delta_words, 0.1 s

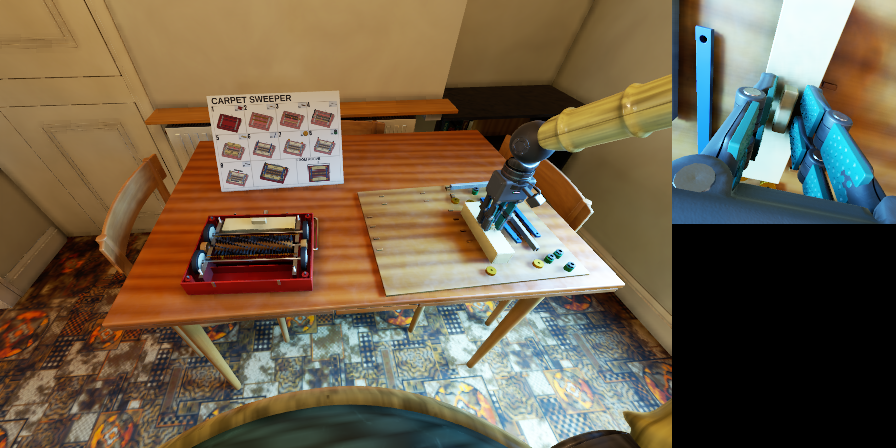R 419 526 551, 0 100 1, -100 0 -9, 24. Base. Head -8 44. Camera 1372, 0 70 71, 100 0 0

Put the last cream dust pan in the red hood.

R down 3 tipaway 0 B500500500
